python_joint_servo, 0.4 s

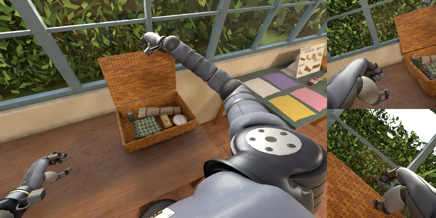R joints 59 51 -41 84 36 -37 28, 751 -371 500, 65 0 -76, 76 5 65, 34, tips 15 22 125, 24 71 125, 6 72 125, -10 40 66, -21 39 60. L joints 47 71 -81 129 -3 -34 102, 470 171 282, 28 -45 -85, -94 8 -35, 30, tips 15 -24 124, 21 -70 126, 4 -69 125, -13 -70 122, -27 -72 109. Torso joints 880. Base. Head -35 48. Camera 115 -45 790, 55 -38 -74, -57 -82 0
right.servo_j([1.023, 0.893, -0.712, 1.462, 0.628, -0.648, 0.487])
right.gripper.move(0.034)
right.move_thumb(0.015, 0.022, 0.125)
right.move_index(0.024, 0.071, 0.125)
right.move_middle(0.006, 0.072, 0.125)
right.move_ring(-0.010, 0.040, 0.066)
right.move_little(-0.021, 0.039, 0.060)
left.servo_j([0.828, 1.244, -1.417, 2.254, -0.056, -0.587, 1.778])
left.gripper.move(0.030)
left.move_thumb(0.015, -0.024, 0.124)
left.move_index(0.021, -0.070, 0.126)
left.move_middle(0.004, -0.069, 0.125)
left.move_ring(-0.013, -0.070, 0.122)
left.move_little(-0.027, -0.072, 0.109)
torso.move(0.880)
base.move(0.000, 0.000, 0.000)
head.move(-0.611, 0.837)

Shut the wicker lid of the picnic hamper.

right.servo_j([1.048, 0.666, -0.605, 1.320, 0.144, -0.700, 0.713])
right.move_thumb(0.015, 0.023, 0.124)
right.move_index(0.024, 0.072, 0.125)
left.move_index(0.021, -0.070, 0.125)
head.move(-0.608, 0.837)
